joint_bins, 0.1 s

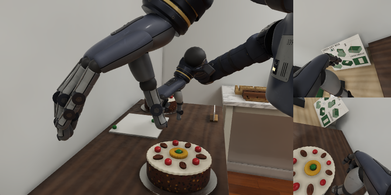R joints 51 38 -62 131 41 -83 43, 425 -57 174, 0 0 -100, 82 57 0, 47, tips 15 4 125, 15 89 126, 6 43 74, -10 42 64, -22 40 58. L joints 66 86 -47 123 70 -85 53, 457 405 330, 0 0 -100, -95 -31 0, 96, tips 15 12 123, 21 -106 124, 4 -106 125, -13 -107 122, -28 -104 102. Torso joints 792. Base. Camera 371 680 440, 16 -95 -26, -98 -17 1

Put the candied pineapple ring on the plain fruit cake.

130 137 133 124 134 131 129 125 128 128 128 128 128 128 128 128 128 128 128 128 128 128 128 128 128 128 128 128 128 128 255 128 128 128 128 128 128 128 128 128 128 128 128 128 128 128 128 128 128 128
